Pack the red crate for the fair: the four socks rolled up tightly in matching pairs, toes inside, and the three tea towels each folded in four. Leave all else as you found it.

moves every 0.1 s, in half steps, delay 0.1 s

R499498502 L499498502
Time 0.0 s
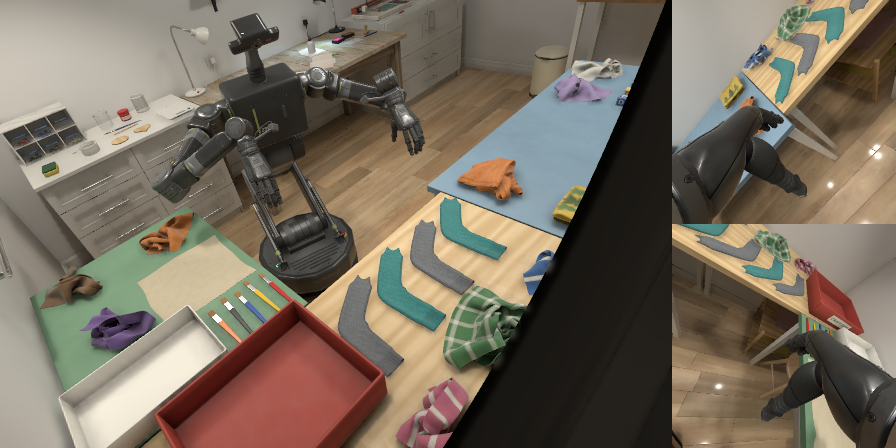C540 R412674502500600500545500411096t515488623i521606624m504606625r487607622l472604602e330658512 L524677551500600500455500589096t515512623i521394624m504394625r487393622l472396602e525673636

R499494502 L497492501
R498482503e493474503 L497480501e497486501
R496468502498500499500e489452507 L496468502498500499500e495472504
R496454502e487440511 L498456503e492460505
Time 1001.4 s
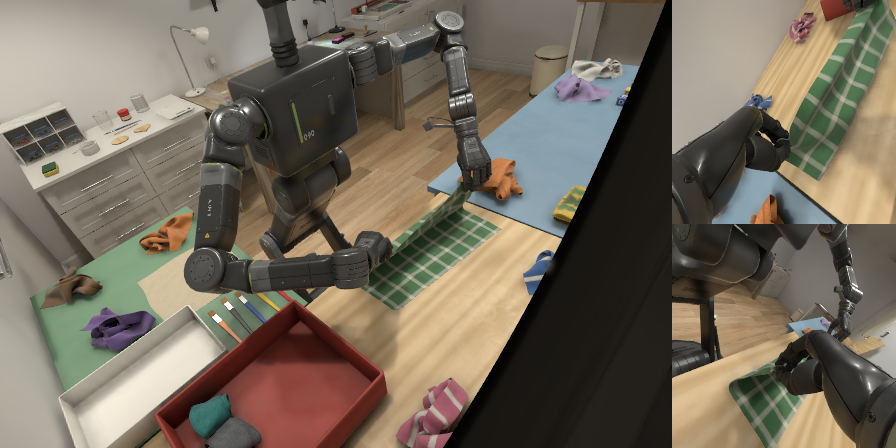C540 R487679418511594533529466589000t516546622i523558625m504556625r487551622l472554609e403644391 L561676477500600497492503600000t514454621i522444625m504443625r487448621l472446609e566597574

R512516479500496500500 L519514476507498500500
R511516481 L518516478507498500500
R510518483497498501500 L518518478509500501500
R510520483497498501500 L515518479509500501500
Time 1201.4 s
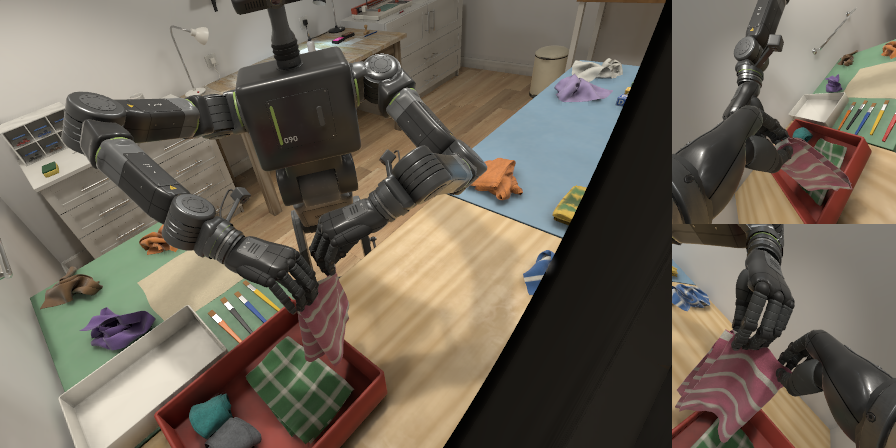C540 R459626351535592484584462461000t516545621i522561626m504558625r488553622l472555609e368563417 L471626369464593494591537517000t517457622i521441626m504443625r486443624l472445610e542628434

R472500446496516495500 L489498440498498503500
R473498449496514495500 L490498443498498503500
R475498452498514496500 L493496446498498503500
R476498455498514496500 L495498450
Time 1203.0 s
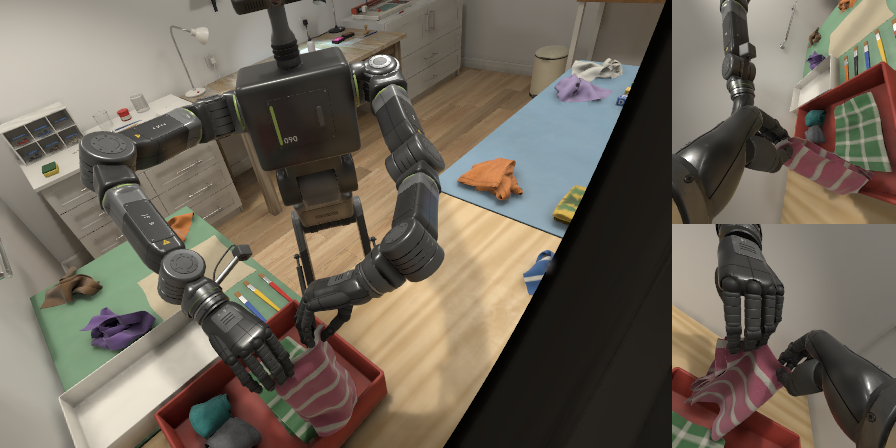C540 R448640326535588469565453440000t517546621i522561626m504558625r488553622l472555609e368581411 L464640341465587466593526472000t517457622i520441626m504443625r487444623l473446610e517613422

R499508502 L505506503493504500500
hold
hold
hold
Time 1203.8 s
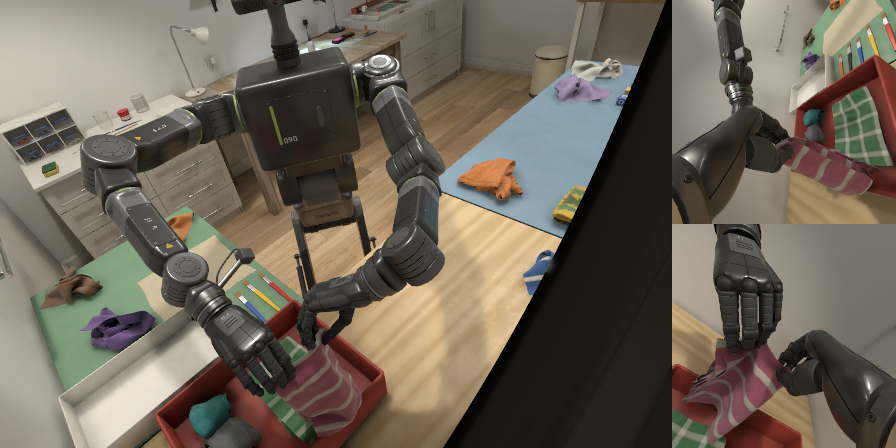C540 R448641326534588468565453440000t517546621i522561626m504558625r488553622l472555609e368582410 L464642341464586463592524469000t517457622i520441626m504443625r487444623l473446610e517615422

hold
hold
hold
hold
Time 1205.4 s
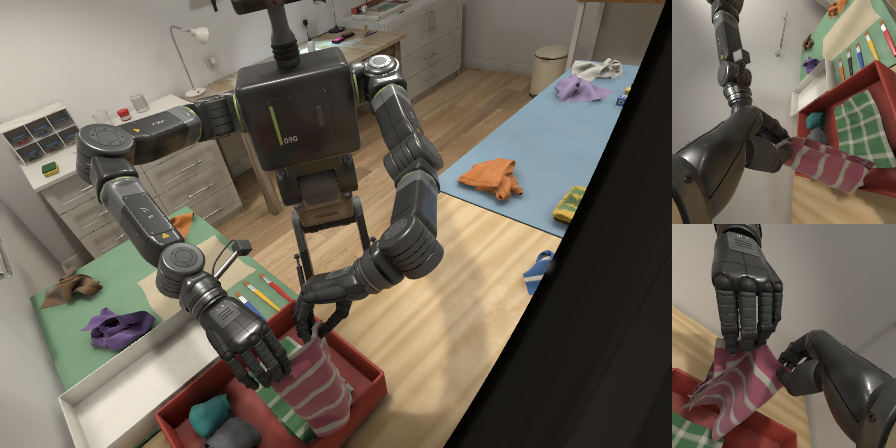C540 R447637326533589468564454438000t517546621i522561626m504558625r488553622l472555609e369577411 L463637342463586464591524465000t517457622i520441626m504443625r487445623l473446610e516612421

R494488510502504504500 L497484512499506502500
R491494511504504505500 L496492514498506499500
R490496513504504505500 L496494514498508499500
R489500514506504506500 L495496516498508499500
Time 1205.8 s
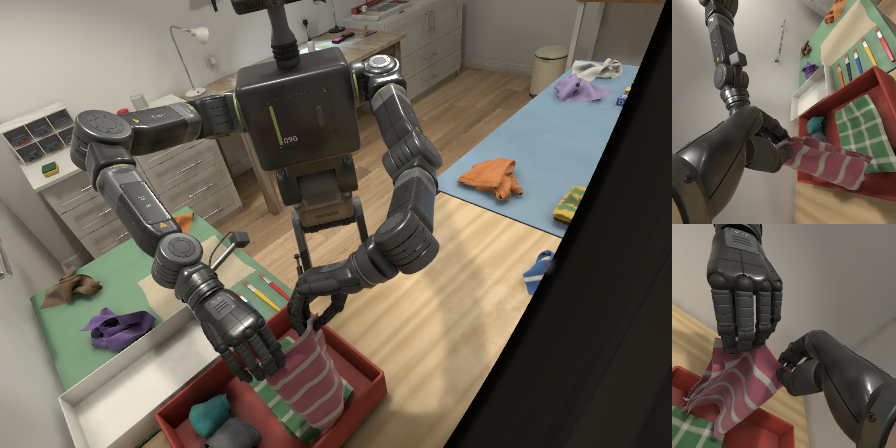C540 R445635328530590470564457436000t517546621i522560626m504558625r488553622l472555609e370571413 L462635344462586465589524461000t517457622i520441626m504443625r487445623l473446610e515611421

R489500514506504506500 L494496517498506499500
R490498513504502505500 L495498516498504499500
R493500512502502504500 L499498513500504500500
R496498507
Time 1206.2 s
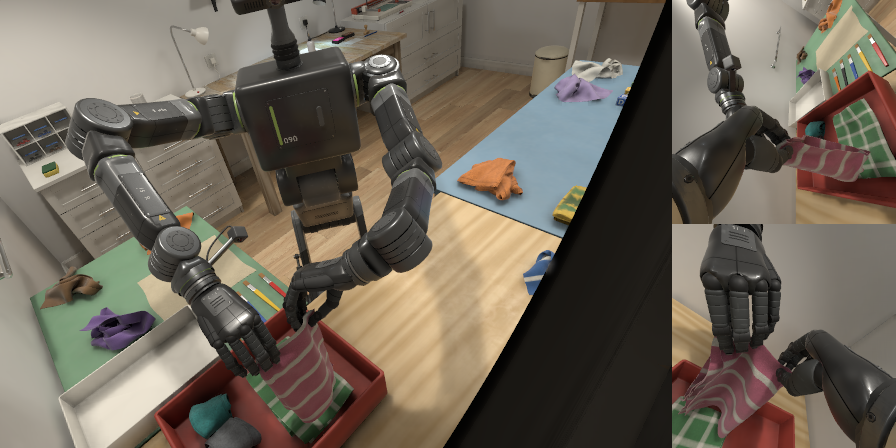C540 R443634330527592472563461433000t517546621i522560626m504558625r488553622l472555609e371566415 L460635346461586467587523457000t517457622i520441626m504443625r487445623l473446610e515612421

Li500514495
R501500503502500501500
hold
hold
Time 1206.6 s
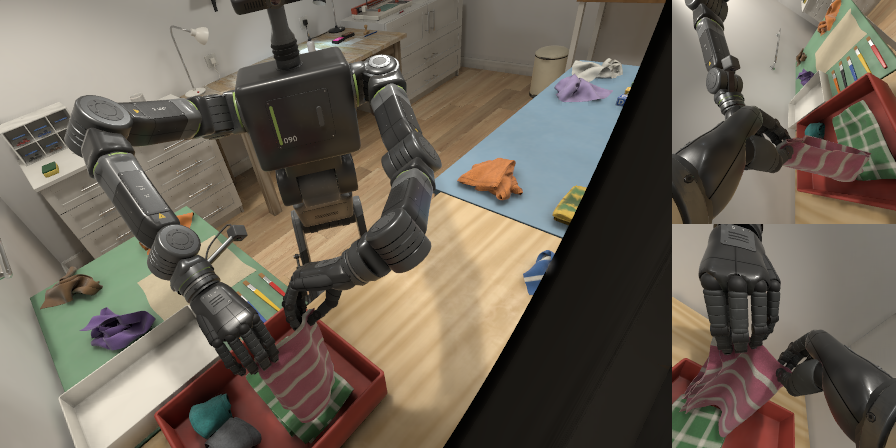C540 R443635331526593473563462432000t517546621i522560626m504558625r488553622l472555609e371565415 L460635347461586468587523456000t517457622i521441626m504443625r487445623l473446610e515612421

Li499514495r501505498
hold
Lm500505498
hold
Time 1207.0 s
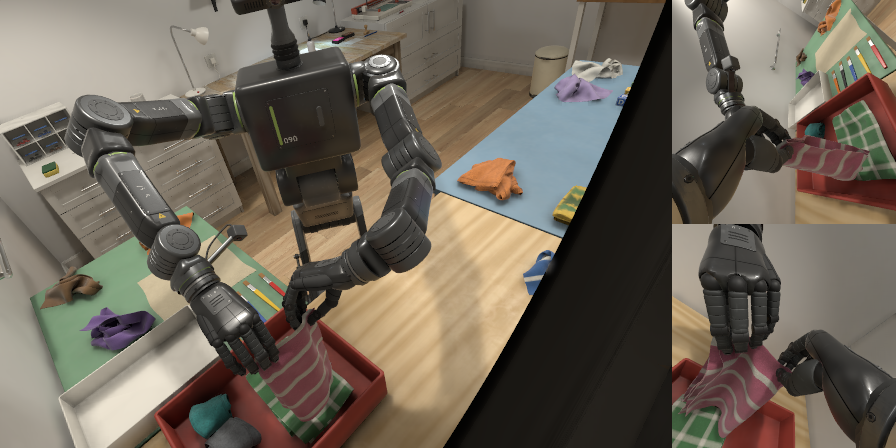C540 R443635331526593473563462432000t517546621i522560626m504558625r488553622l472555609e371565415 L460635347461586468587523456000t517457622i521441626m505444625r487446623l473446610e515612421

Lr501505498
hold
hold
Lr501505498
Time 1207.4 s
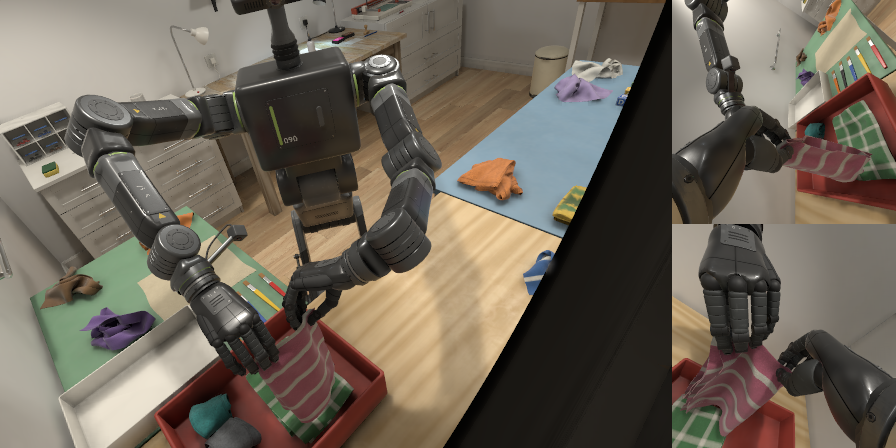C540 R443635331526593473563462432000t517546621i522560626m504558625r488553622l472555609e371565415 L460635347461586468587523456000t517457622i521441626m504444625r487446623l473446610e515612421

hold
hold
hold
hold
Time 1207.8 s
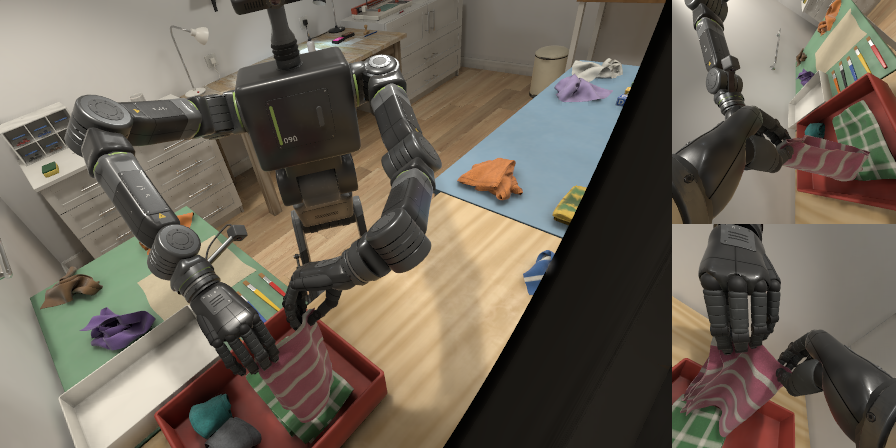C540 R443635331526593473563462432000t517546621i522560626m504558625r488553622l472555609e371565415 L460635347461586468587523456000t517457622i521441626m504444625r487446623l473446610e515612421

hold
hold
hold
hold
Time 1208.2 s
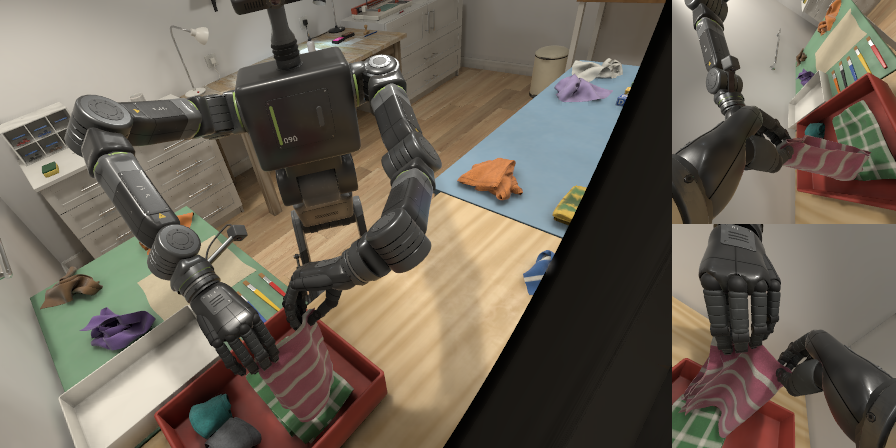C540 R443635331526593473563462432000t517546621i522560626m504558625r488553622l472555609e371565415 L460635347461586468587523456000t517457622i521441626m504444625r487446623l473446610e515612421

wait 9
R502502501498502503500 L505498503498500499500
R504506500495502504500 L508502502498502496500
R506510501494500506500 L509506501496504495500
R507512500493500508500 L510510499494506494500
R508514498490502508500 L510512499494508494500
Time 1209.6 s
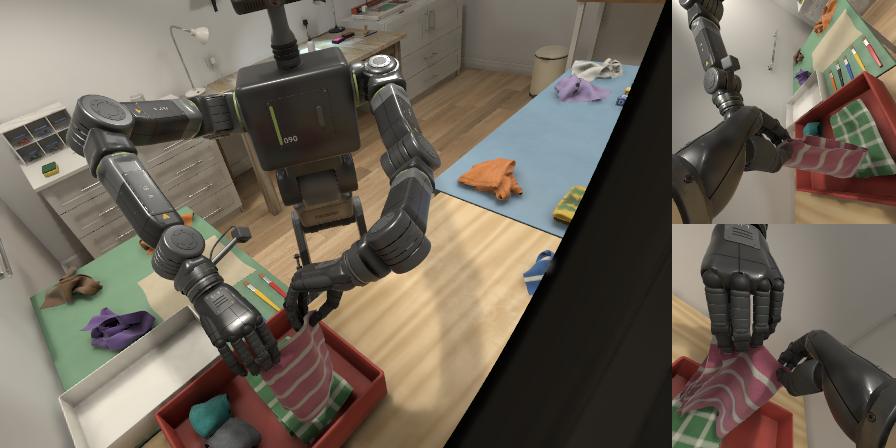C540 R443636330524593470564462433000t517546621i522560626m504558625r488553622l472555609e372565415 L460636346462586467586520454000t517458622i521441626m504444625r487446623l473446610e514611421

R510516499490502508500 L512512500493508491500e495478497
R510518499490502508500 L512512500493506491500
R510516499489502510500 L513512498492506493500
R510516499489502510500 L511512497494508494500i499514495
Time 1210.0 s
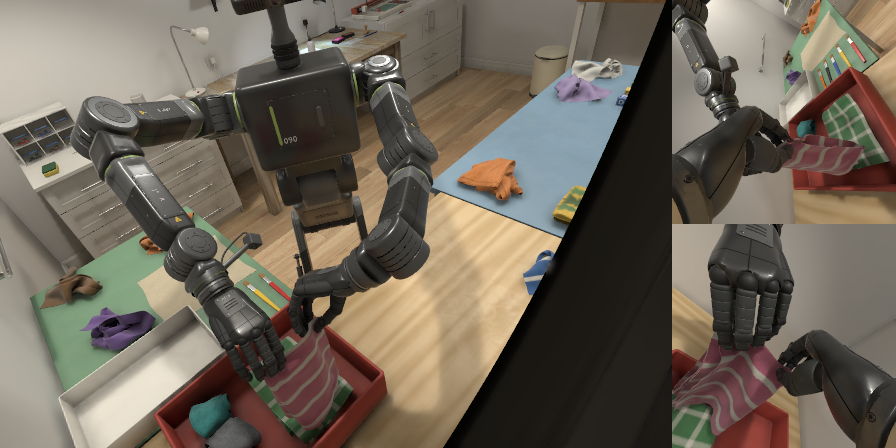C540 R445639329518592464565462435000t516546621i522560626m504558625r488553622l472555609e375566413 L462639345465587465585514449000t518458622i521441626m504444625r487447622l473446610e513608420

R510516499490502508500 L513512498493508491500
R509516501490502508500 L509512501493506491500t500483493
R509512501491502507500 L509510501494506494500
R507510500494502506500 L508508502496504495500l500501499
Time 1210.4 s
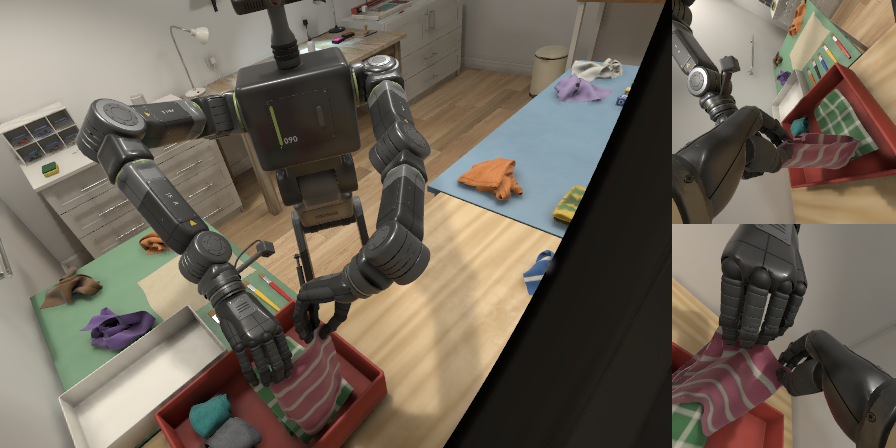C540 R446642328512590457567461436000t516546621i522560626m504558625r488553622l472555609e378567412 L463643344468587463582507443000t518458622i521441626m504444625r487448622l473446610e509604420

R505506499495500504500 L507504504498502496500i499515495m500505498r500503499
hold
R502498501499500502500
Lt500482492m500506497r501503499
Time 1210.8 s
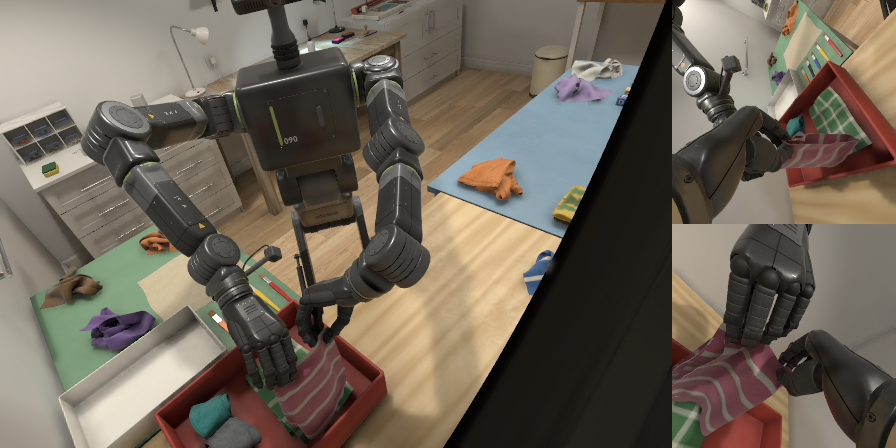C540 R447644328509589454567461437000t516546621i522560626m504558625r488553622l472555609e380568411 L465644343469587463581504442000t518458623i521442626m504444625r487449622l473447609e506602420

Ll499501500
hold
hold
hold
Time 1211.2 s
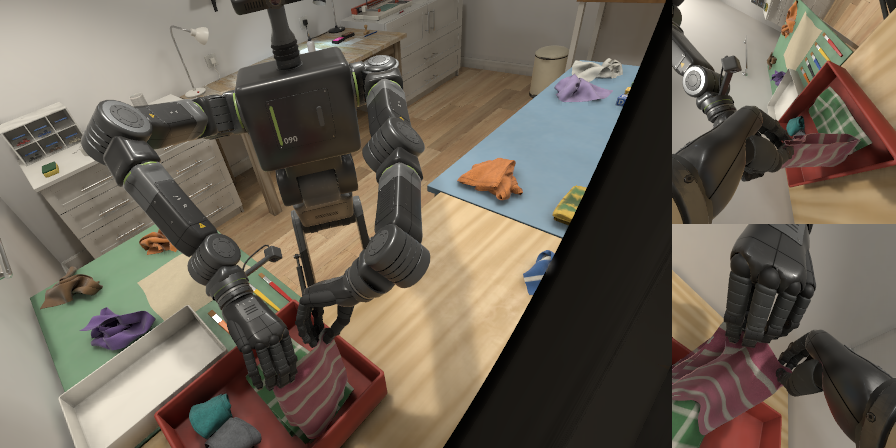C540 R447644328509589455568461437000t516546621i522560626m504558625r488553622l472555609e381567411 L465644343469588463581504442000t518458623i521442626m504444625r488451621l472448609e506602420

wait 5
R502498501 L502498504
R504498500 L504498500499498502500
R507498497498500499500 L505498499497496501500e507504500
R508500495e499516495 L508498498497494501500
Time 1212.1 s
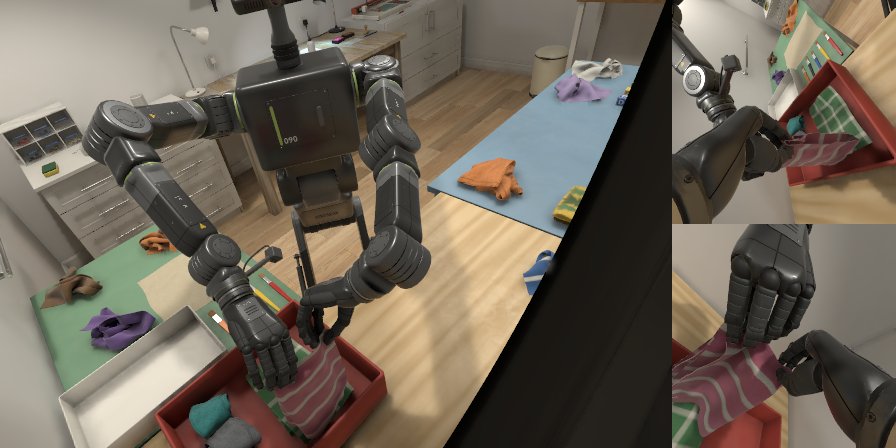C540 R447644327509589454567461437000t516546621i522560626m504558625r488553622l472555609e381568411 L465645343469587462582504442000t518458623i521442626m504445625r488451621l472448609e504600420

R508502495e502518492 L510500499499494502500
R509500493 L510500499499494502500
R510500495498500499500 L508500498497494501500
R509500496 L508500498497494501500
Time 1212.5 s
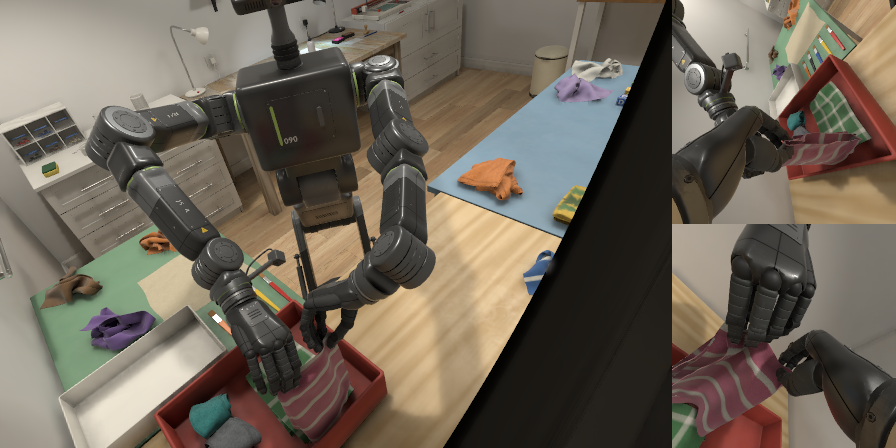C540 R449645325509588454567460438000t516546621i522560626m504558625r488553622l472555609e381570410 L466645341471587460584503446000t517458623i521442626m504445625r488451621l472448609e508603420

R508502495 L508500498499494502500
R508500495 L508500498499494502500
R504500498 L505500499e511496502
R503498499 L503500502497496501500e514502499
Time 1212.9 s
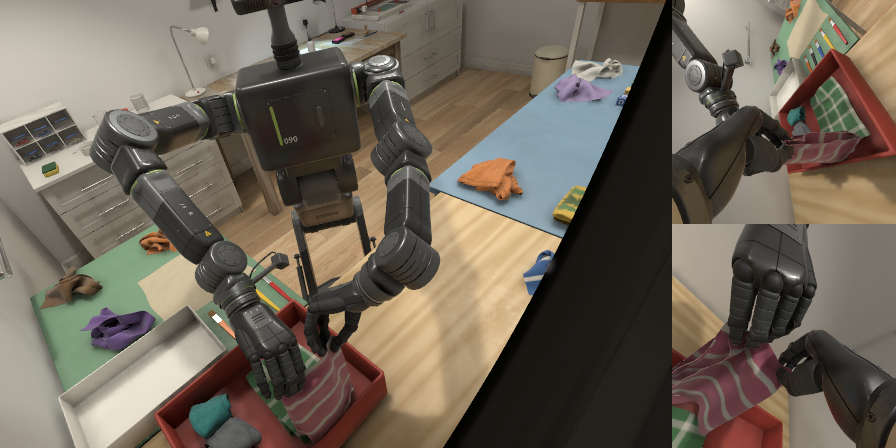C540 R451646324510588454567460438000t516546621i522560626m504558625r488553622l472555609e383571409 L467646339471586458586504449000t517458623i521442626m504445625r488451621l472448609e510604420

R500504504 L503502507e516512500
R496504507 L496504511i499515494e518516501
R488518516 L490518520502500501500e520528502
R483510520502500501500 L484510523503500502500e520522502
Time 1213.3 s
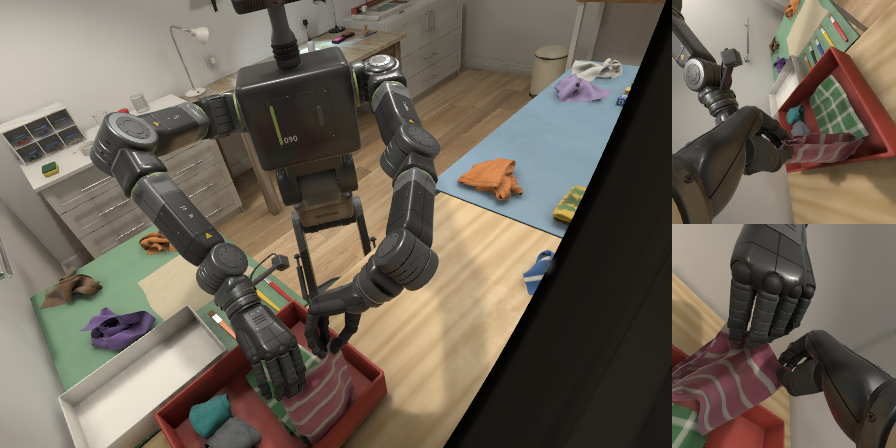C540 R450647325510588454567460438000t516546621i522560626m504558625r488553622l472555609e382573409 L467648340472586457587503450000t517458623i520442626m504445625r488451621l472448609e514607420

R477510526504500500500e474504505 L481508528507500504500
R475506529506502501500e470502508 L477506530509500505500
R476506528508502502500e474498508 L477506530509500505500
R477508526510500503500e487492506 L478510529510500503500
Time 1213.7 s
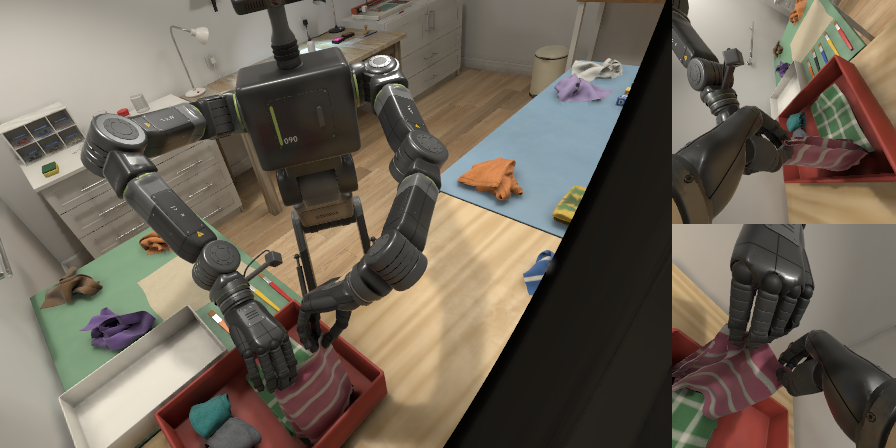C540 R445650330509590457567463436000t516546621i522560626m504558625r488553622l472555609e376573410 L462650345470587461587508451000t517458623i520442626m504445625r488451621l472448609e518612422

R479512523511498504500e497488505 L480514525508500502500
R480518521511498504500e502488504 L481518524506500501500
R482524522514498504500 L484522523505500503500
R483524520514498504500 L485524521505500503500
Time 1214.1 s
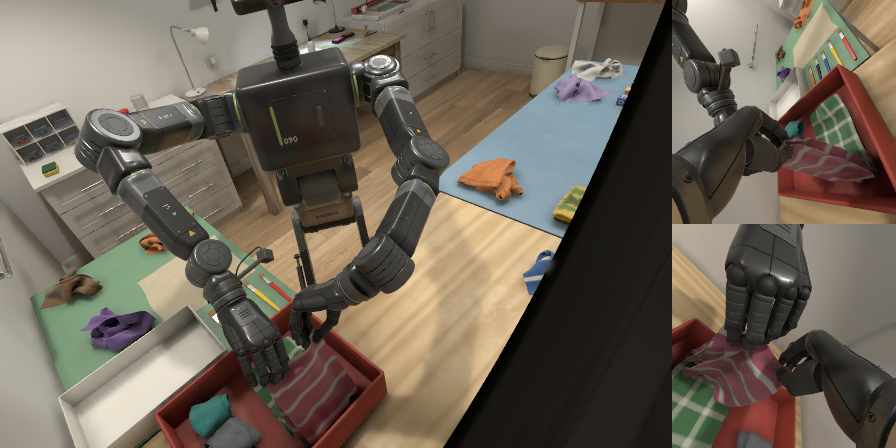C540 R440654335507593464569470434000t516545621i522560626m504558625r488553622l472555609e374571412 L457654350468589466586512451000t517458623i520442626m504445625r488451621l472448609e519616423

R484526519513498506500e501504498 L485526521506500501500
R484528519511498504500e494510499 L483528520506500501500
R482528517511500504500e495512497 L483528520505500503500
R481528519513500506500e498512496 L482528522505500503500
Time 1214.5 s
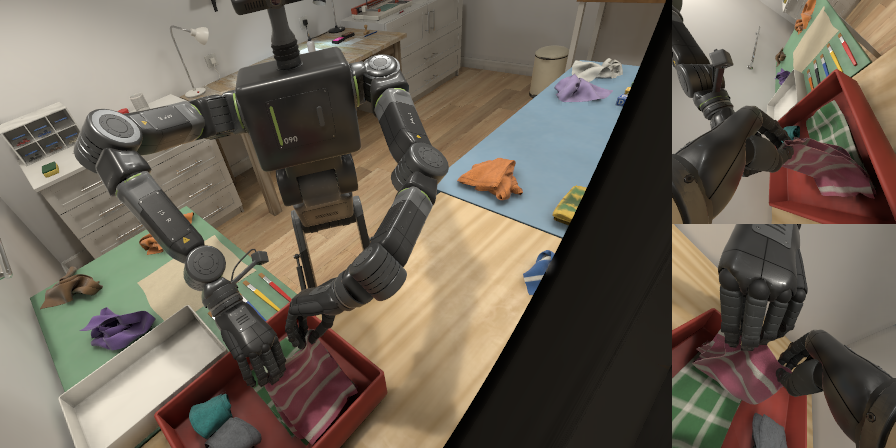C540 R437660339504596473570478432000t516545621i521560626m504558625r488553622l472555609e374571412 L454660354467590470586516452000t517458623i520442626m504445625r488451621l472448609e519620424

R484526519513498506500e497510498 L485526521506498501500
R483526520513498506500e497510498 L485526521506498501500
R484524519511500504500e496508500 L483524520503498502500
R483526520511500504500e499510497 L482526522503496502500
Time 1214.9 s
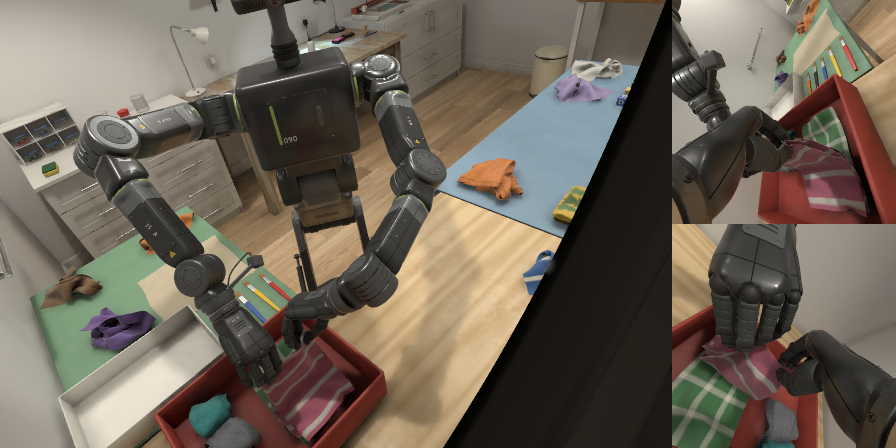C540 R433666342501599483571487431000t516545621i522560626m504558625r488553622l472555609e372573411 L450666358466590474586519453000t517458623i520442626m504445625r488451621l472448609e518625425

R482526522512500507500e487520499 L484526523503496502500
R484524523512500507500e474532501 L485524521503498502500
R483526520511498504500e468540502 L485526521506498501500
R483526520511498504500e468546502 L482526522506496501500
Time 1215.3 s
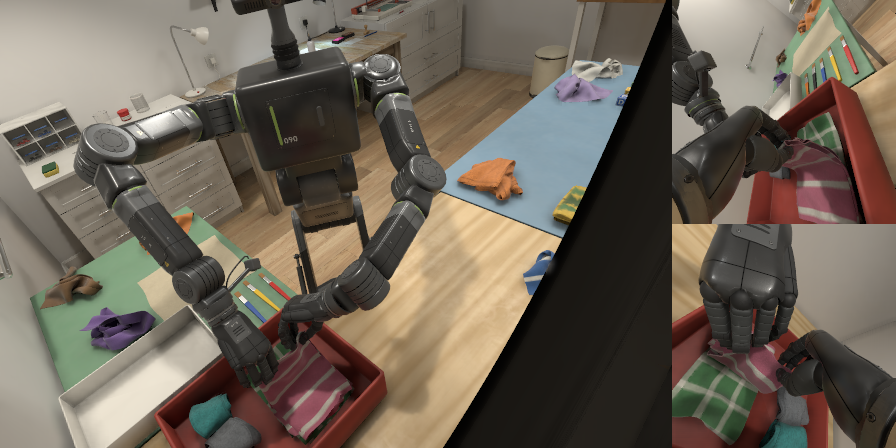C540 R429672347497600491572496430000t516545621i522560626m504558625r488553622l472555609e369577411 L446672362466591475587521456000t517458623i520442626m504445625r488451621l472448609e519630427

R484526519511500504500e470548503 L482526522503496502500
R484526519513500506500e477544503 L485524521503498502500
R484526519512500507500e486538501 L486526520504498500500
R484526519510500506500e485536502 L486526520504498500500
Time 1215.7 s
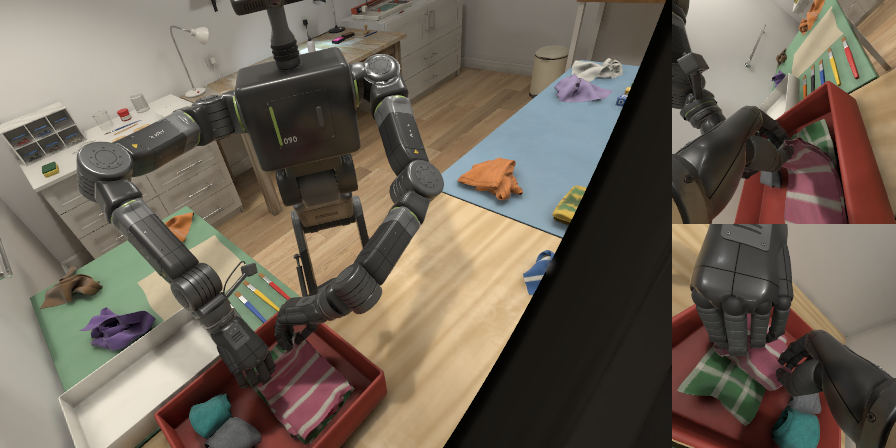C540 R425678350493600501572505431000t516545621i522560626m504558625r488553622l472555609e363586412 L441678366465591478588523458000t517458623i520442626m504445625r488451621l472448609e518634429

R485526517510500506500e489536503 L486526520504498500500
R484528519511500509500e492534502 L483528520505498499500
R485526517511500509500e497526501 L484526519
R485528517511502509500 L486528520504498498500
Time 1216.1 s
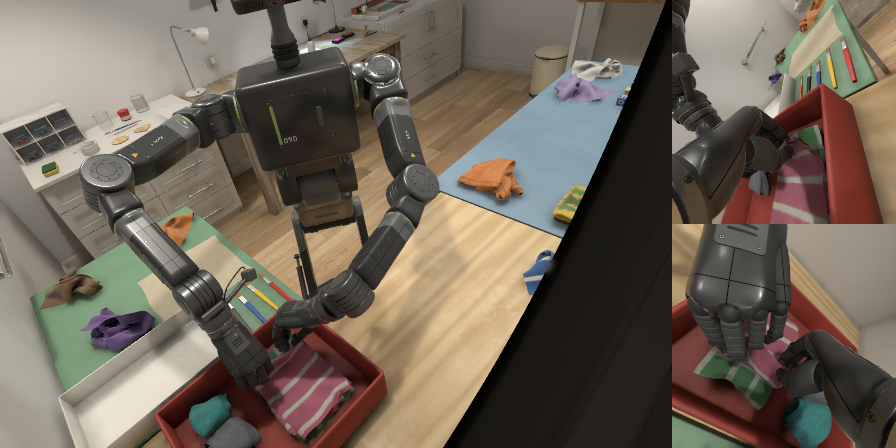C540 R421685354488599509571515432000t516545621i521560626m504558625r488553622l472555609e360593413 L438685370466592481589524460000t517458623i520442626m504445625r488451621l472448609e516637430

R488526516511502509500 L487526518
R489522514509500508500 L489522514503498499500
R493516512506500506500 L493516512503498499500
R495512509505500503500 L494510510503500499500
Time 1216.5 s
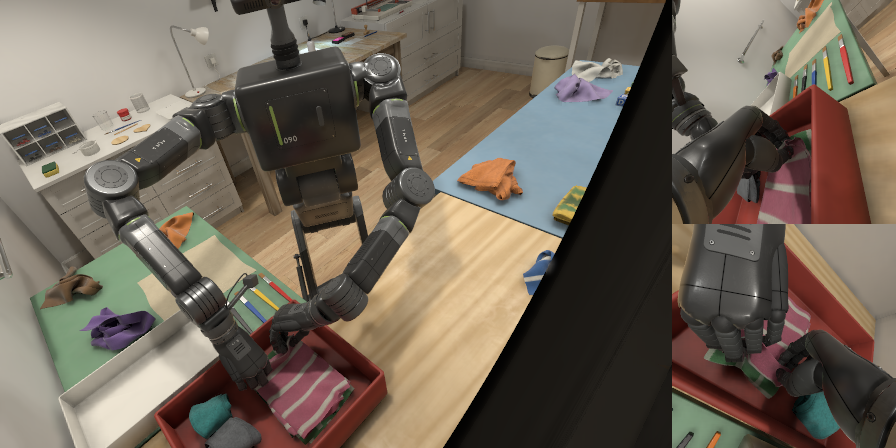C540 R418690357483597516570524433000t517545621i522560626m504558625r488553622l472555609e361597412 L435690373467593483589524462000t517458623i520442626m504445625r488451621l472448609e514640432

L498504508
hold
hold
hold
R496500507504500505500 L499500506502500504500
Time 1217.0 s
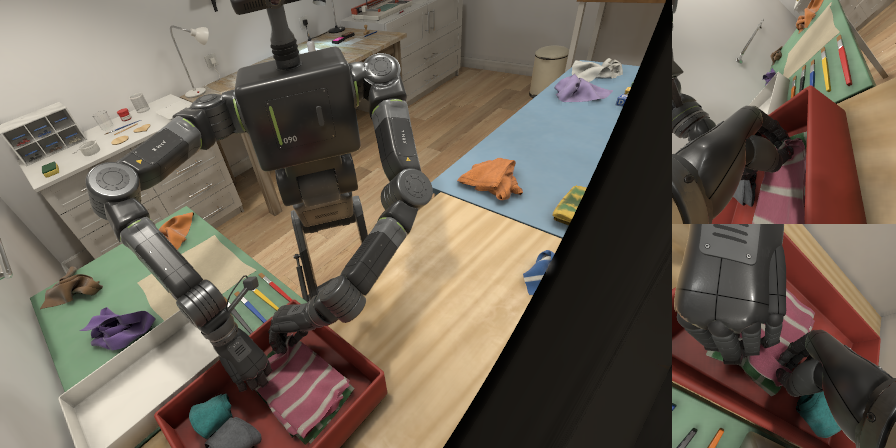C540 R417692358482597518570526433000t517545621i522560626m504558625r488553622l472555609e362598412 L434692374468593484589524462000t517458623i520442626m504445625r488451621l472448609e513640432

R491504511508500510500 L494502510504500509500
R491506511510500511500e505512499 L492506514503500511500
R494504510508500510500e507514497 L494506513504498509500
R495502509505500508500t500507497i499490496m500496498r500502500l500502500e503510499 L497502510t500488495i500511496m501503498r500498500l500497501
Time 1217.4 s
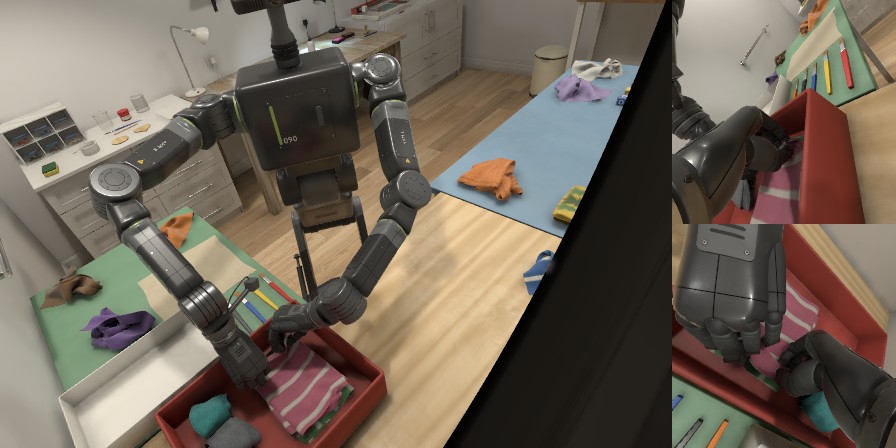C540 R416693359477595523568532435000t517545621i522560626m504558625r488553622l472555609e363599411 L432693375463592486588529462000t517458623i520442626m504445625r488451621l472448609e512642433

R499498506t499496501i499496498m500500499r500505500l500505500e500506500 L499498506501500503500t499498499i501505498m500499500r499494500l500494501
R497498505502500501500t499486503i500503500m500506500r500508499l500508500 L499496506501500503500t498511501i501495499m500492500r500487501l502491500
R499496506503500502500t499488503i500501500m500503500r500507500 L499496506t498507501i501499499m500497500r500492500l500494500
R500492504502500504500t499484502i500508501m500508501r500509500l500508500 L500492504501500503500t498513501i500492500m500493500r500490500l499491500
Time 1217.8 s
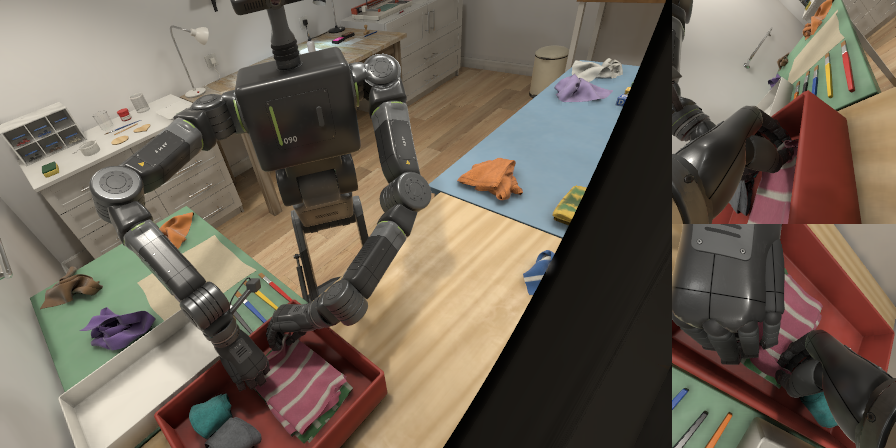C540 R414693361474593525567536436003t516541622i521558625m504559624r488557622l472559609e363600411 L431693377460591487587533463003t516461623i521442625m504442625r487445621l473442609e512644434

R502488504502500504500t499494501i500503500m500502501r500504500l500504500 L500488504502500504500t499505501i500497500m500498500r500496500l499495500
R502480504t500493500i500507500m500507500r500508500l500508500 L502480504t500508500i500492500m500493500r500492500l500492500
R503470502t500499500i500502500m500501500r500502500l500503500 L502472504t500502500i500498500m500498500r500498500l500497500
R504458498497500498500t500496500i500505500m500504500r500505500l500505500 L503460499497500498500t500505500i500495500m500495500r500495500l500494500
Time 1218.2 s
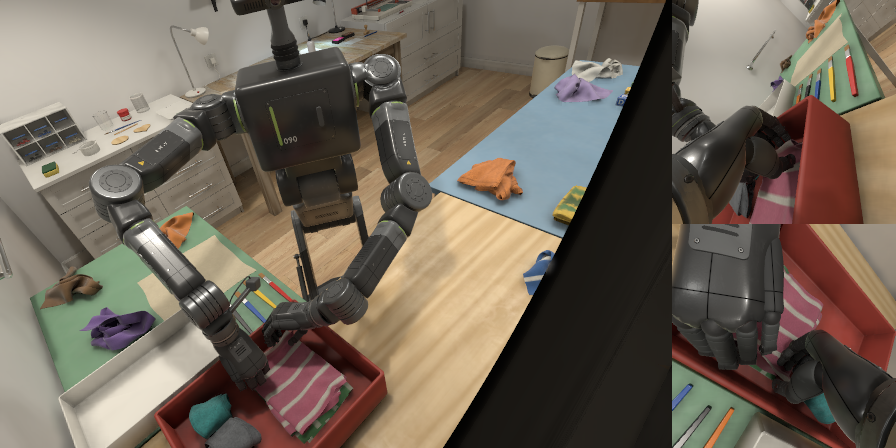C540 R414691361472592527566539436022t515528624i521565625m504565625r488565621l472567609e363599411 L431691377459590488587535464020t515471624i521436625m504436625r488435622l472434609e513644434

R508450495494500494500e490470505 L505448496496500495500
R510438492493500491500i500502500e486468508 L511438490496500491500r500497500
R513432489492500490500 L517432487496500491500
R519426488487500487500m500501500 L521426489496500491500
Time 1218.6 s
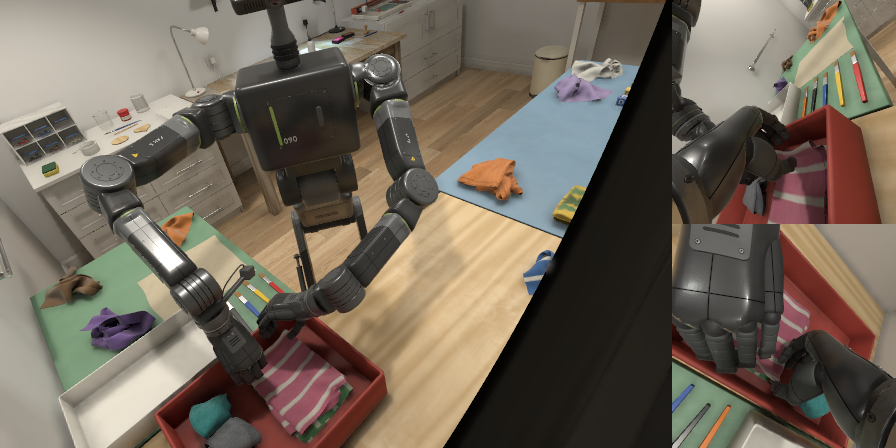C540 R415681360475594524568534435029t515525624i521569625m504569625r488570621l472572609e360593413 L432681376462592486588531463029t515475624i521431625m504431625r488431622l472428609e516640432

R518424490483500482500 L526424492496500491500
R519428492482500480500 L526430495
R515440495484500484500 L524440498e521468489
R511464497490500489500 L516464500
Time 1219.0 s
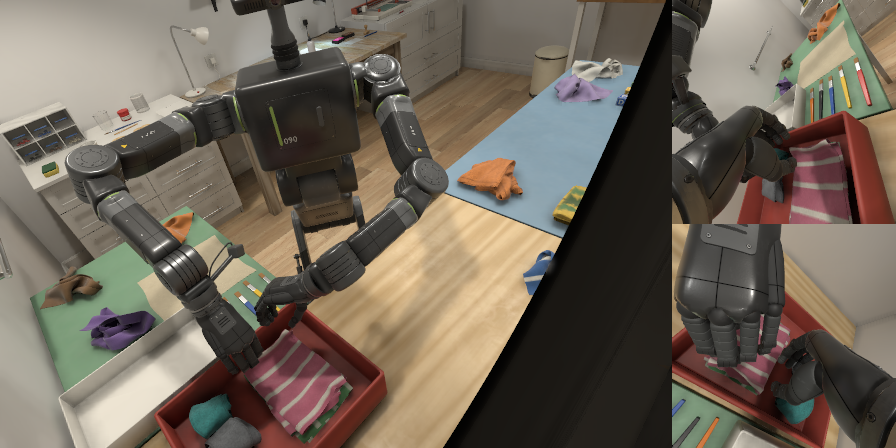C540 R419666357487598513571518432030t515524624i521569625m504569625r488570621l472572609e354588417 L437666373468593484589524463030t514476624i521431625m504431625r488430622l472428609e521632429

hold
hold
hold
hold
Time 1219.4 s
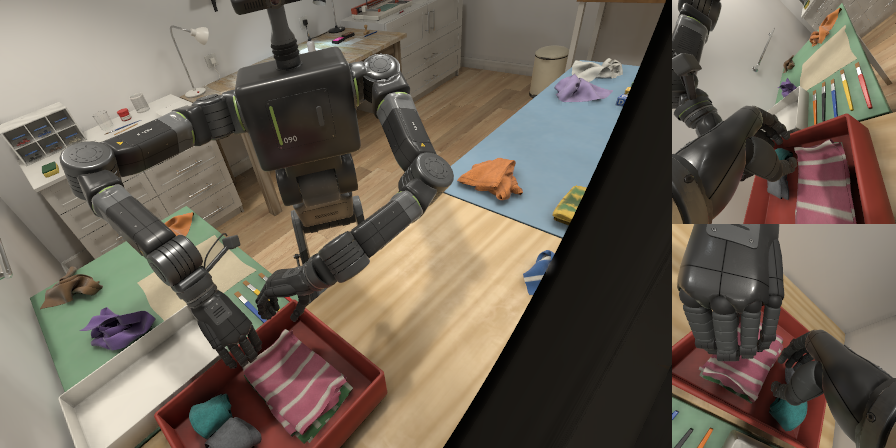C540 R421662356492599508572512431030t515524624i521569625m504570625r488570621l472572609e352587418 L439662373468593484589525463030t514476624i521431625m504431625r488430622l472428609e523630428

hold
R502496504 L502498504
R504496505 L504498505
hold
hold
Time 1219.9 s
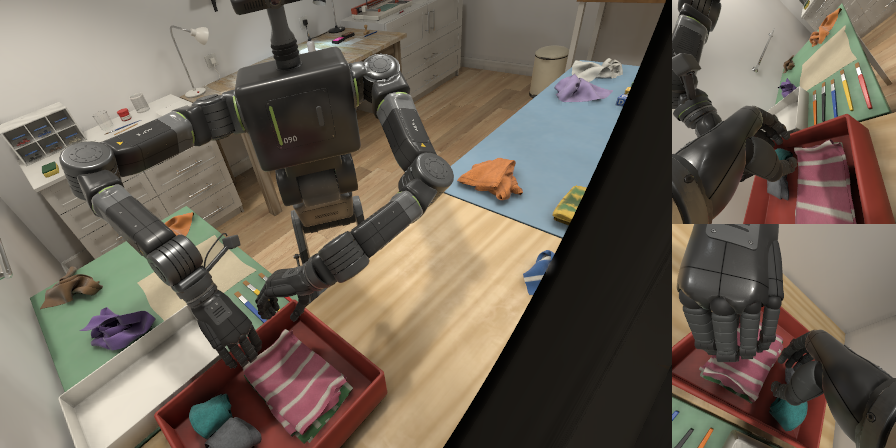C540 R421662356492599509572512431030t515524624i521569625m504570625r488570621l472572609e352587418 L439662373468593484589525462030t514476624i521431625m504431625r488430622l472428609e523630428

hold
B500500503
B500500512
B500500525
B500500539
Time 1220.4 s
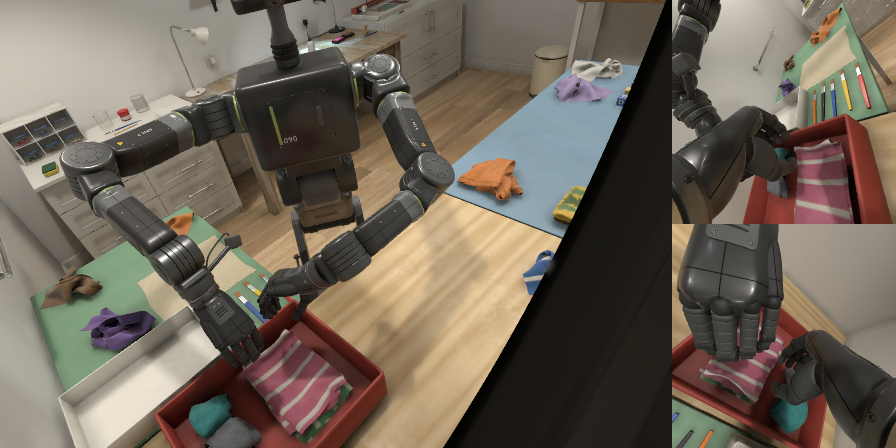C540 R423662356492599508573512432030t515524624i521569625m504570625r488570621l472572609e353587417 L441662373468593483590525464030t514476624i521431625m504431625r488430622l472428609e524630429

B500500551
B500500560
B500500568
R501498503 B500500573
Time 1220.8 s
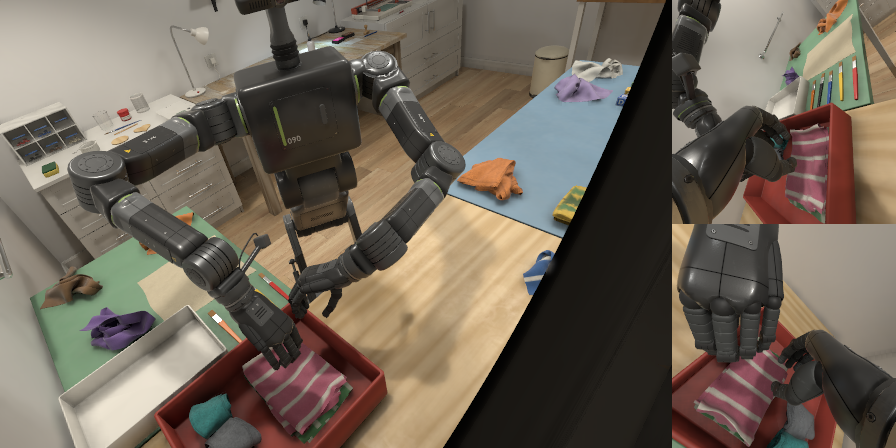C540 R444662353490599507582512443030t515524624i521569625m504570625r488570621l472572609e366587403 L459662373471593479594525477030t514476624i521431625m504431625r488430622l472428609e533630440

B500500576
B500500575
B500500572
B500500568
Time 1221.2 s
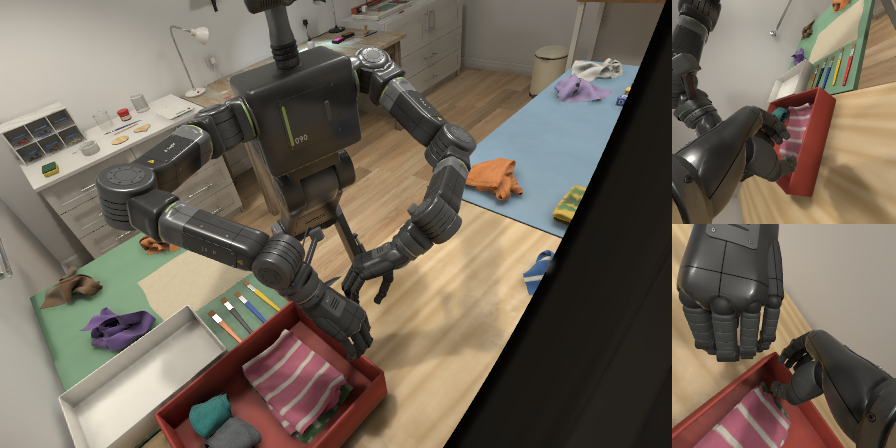C540 R476662355489599505592512463030t515524624i521569625m504570625r488570621l472572609e389587386 L486662377476593473597525499030t514476624i521431625m504431625r488430622l472428609e544630460

B500500559
B500500550
B500500538
B500500525
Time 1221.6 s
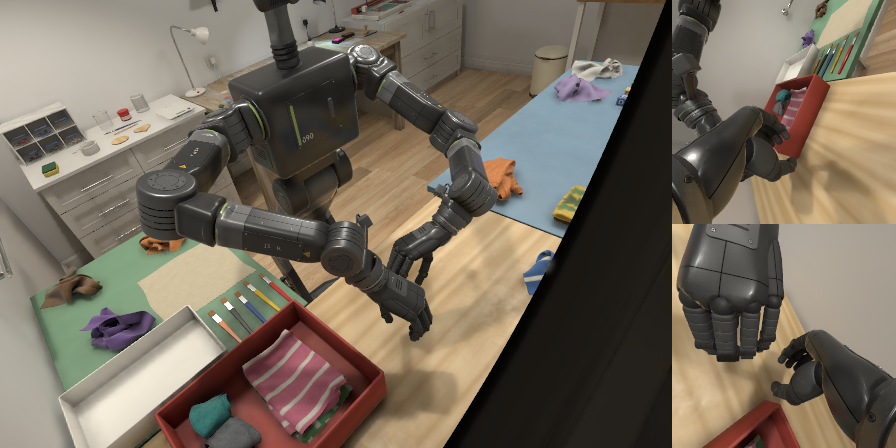C540 R501662361488599503597512480030t515524624i521569625m504570625r488570621l472572609e410587377 L508662386481593469596525516030t514476624i521431625m504431625r488430622l472428609e549630477

B500500511
hold
hold
R510500511499500495500t500504500i500496500m500496500r500496500l500496500 L509494520501494503500t501503500i500497500m500497500r500497500l500497500 B500500500
